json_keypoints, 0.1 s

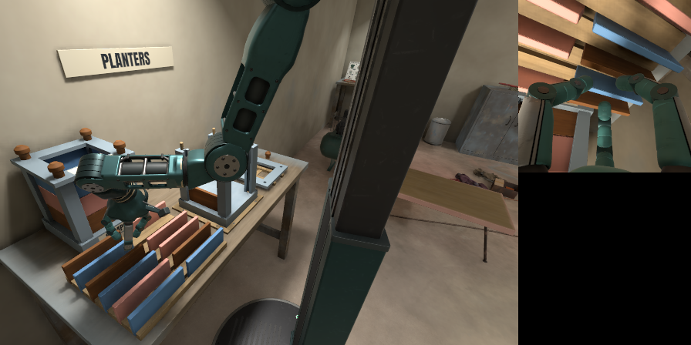R 445 95 890, 21 7 -98, 35 93 14, 34, tips 0 -26 153, 22 13 152, -22 13 152. Base. Camera 17 504 1398, 16 -85 -50, -97 -22 6
{"arm": {"points": [420.6, 87.4, 1007.5, 435.9, 70.2, 886.6, 455.0, 120.7, 894.1], "thumb": [0.0, -25.6, 152.5], "index": [22.0, 12.7, 152.4], "middle": [-22.1, 12.8, 152.2]}, "base": [0.0, 0.0, 0.000]}

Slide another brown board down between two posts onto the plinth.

{"arm": {"points": [441.4, 111.0, 1003.7, 452.0, 89.2, 883.1, 455.9, 143.6, 885.9], "thumb": [0.0, -25.7, 152.5], "index": [22.0, 13.1, 152.3], "middle": [-22.1, 12.2, 152.2]}}
